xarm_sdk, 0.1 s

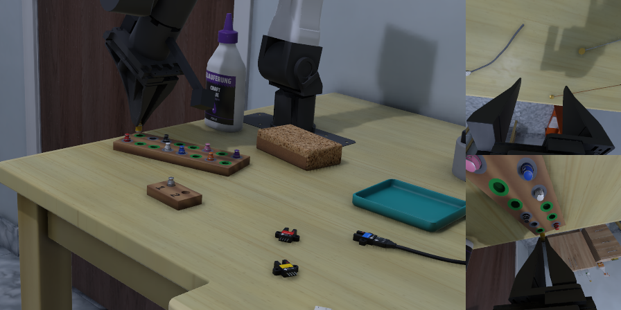R 296 -377 39, 9 -50 -86, 100 7 6, 8. L 397 296 120, -3 5 -100, 0 100 5, 75. Camera 940 447 337, -67 -67 -32, -72 70 5
right.set_servo_cartesian([296.2, -377.0, 39.2, 176.0, 30.4, 92.1])
right.set_gripper_position(86)
left.set_servo_cartesian([397.1, 295.5, 119.9, 177.2, -1.8, 180.0])
left.set_gripper_position(850)

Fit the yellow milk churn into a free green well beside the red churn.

right.set_servo_cartesian([295.5, -378.3, 36.6, 176.0, 30.5, 91.9])
right.set_gripper_position(43)
